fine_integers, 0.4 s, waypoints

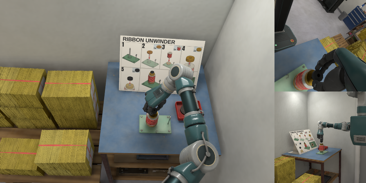R 562 -293 971, 3 0 -100, -45 89 -1, 22, tips 15 26 124, 23 63 125, 6 62 125, -10 43 56, -22 42 51. Base. Camera 87 -192 1821, 56 -2 -83, 1 -100 4
56233,-29295,97069,-7253,30269,-31,2200,1501,2554,12416,2328,6280,12511,592,6229,12531,-1012,4294,5589,-2202,4233,5084,0,0,0

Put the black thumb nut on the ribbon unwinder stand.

56312,-29234,96082,-7259,30272,-3,745,1602,3760,12133,2238,5647,12335,647,5631,12314,-1041,4233,5616,-2147,4189,5112,-4,-13,3
